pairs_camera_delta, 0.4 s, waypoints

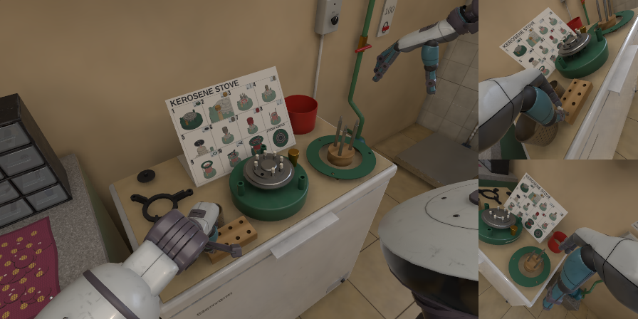R 461 -219 811, 6 75 66, -75 -40 53, 119, tips 21 -14 152, 30 130 154, 6 130 155. L -71 205 726, 5 68 73, -2 73 -68, 1, tips 22 -42 154, 24 -72 155, 9 -54 93. Camera 720, -5 -75 -66

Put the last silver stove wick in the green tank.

R: position x=+0 y=+0 z=+0 thumb thumb_x=+0 thumb_y=+0 thumb_z=+0 index index_x=+0 index_y=+0 index_z=+0 | L: position x=+0 y=+2 z=+1 grip=-1 thumb thumb_x=+0 thumb_y=-7 thumb_z=-2 index index_x=+1 index_y=+8 index_z=-2 middle middle_x=+0 middle_y=+0 middle_z=-1
